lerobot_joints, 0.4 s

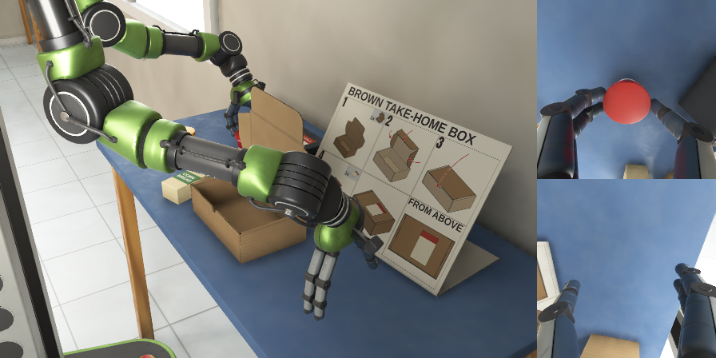R joints 36 6 78 43 -64 101, 502 -440 919, 12 -4 -99, -88 -47 -9, 126, tips 0 -75 146, 12 74 147, -12 74 147. L joints 18 7 69 40 -68 95, 506 293 869, -1 2 -100, 58 -81 -2, 57, tips 0 39 145, 12 -36 146, -12 -35 146. Torso joints 839. Base. Camera 195 -1121 1528, 22 84 -49, 97 -26 -1
{"right_j1.pos": 36.3, "right_j2.pos": 5.8, "right_j3.pos": 77.7, "right_j4.pos": 42.7, "right_j5.pos": -63.6, "right_j6.pos": 101.3, "right_grip.pos": 100, "right_thumb_x.pos": 0.0, "right_thumb_y.pos": -74.9, "right_thumb_z.pos": 145.6, "right_index_x.pos": 11.5, "right_index_y.pos": 73.6, "right_index_z.pos": 146.7, "right_middle_x.pos": -11.5, "right_middle_y.pos": 73.6, "right_middle_z.pos": 146.7, "left_j1.pos": 18.1, "left_j2.pos": 6.9, "left_j3.pos": 69.3, "left_j4.pos": 40.2, "left_j5.pos": -68.3, "left_j6.pos": 94.6, "left_grip.pos": 45, "left_thumb_x.pos": 0.0, "left_thumb_y.pos": 38.6, "left_thumb_z.pos": 145.4, "left_index_x.pos": 11.5, "left_index_y.pos": -35.7, "left_index_z.pos": 146.4, "left_middle_x.pos": -11.5, "left_middle_y.pos": -35.5, "left_middle_z.pos": 146.3, "t1.pos": 838.7, "forward.pos": 0.0, "left.pos": 0.0, "turn_left.pos": 0.0}

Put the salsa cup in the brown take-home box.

{"right_j1.pos": 36.3, "right_j2.pos": 5.8, "right_j3.pos": 77.7, "right_j4.pos": 42.7, "right_j5.pos": -63.6, "right_j6.pos": 101.3, "right_grip.pos": 100, "right_thumb_x.pos": 0.0, "right_thumb_y.pos": -74.8, "right_thumb_z.pos": 145.6, "right_index_x.pos": 11.5, "right_index_y.pos": 73.6, "right_index_z.pos": 146.8, "right_middle_x.pos": -11.5, "right_middle_y.pos": 73.6, "right_middle_z.pos": 146.8, "left_j1.pos": 17.5, "left_j2.pos": 4.4, "left_j3.pos": 76.5, "left_j4.pos": 39.1, "left_j5.pos": -72.4, "left_j6.pos": 97.2, "left_grip.pos": 32, "left_thumb_x.pos": 0.0, "left_thumb_y.pos": 25.2, "left_thumb_z.pos": 143.5, "left_index_x.pos": 11.5, "left_index_y.pos": -24.6, "left_index_z.pos": 144.6, "left_middle_x.pos": -11.5, "left_middle_y.pos": -24.9, "left_middle_z.pos": 144.4, "t1.pos": 838.7, "forward.pos": 0.1, "left.pos": 0.0, "turn_left.pos": 0.0}
